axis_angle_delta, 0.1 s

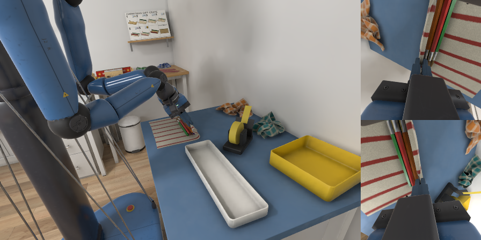R 449 -9 56, 48 2 -88, 88 3 48, 2. L 445 135 56, 47 2 -88, -88 -3 -47, 8. Base. Camera 275 -688 397, 18 89 -42, 97 -24 -10

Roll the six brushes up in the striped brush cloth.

right position: -1.0 0.0 -0.2; rotation: 0.06 -1.00 0.00 4.0; gripper: 0.0
left position: -1.0 0.0 -0.2; rotation: 0.01 -1.00 0.00 4.5; gripper: 0.8
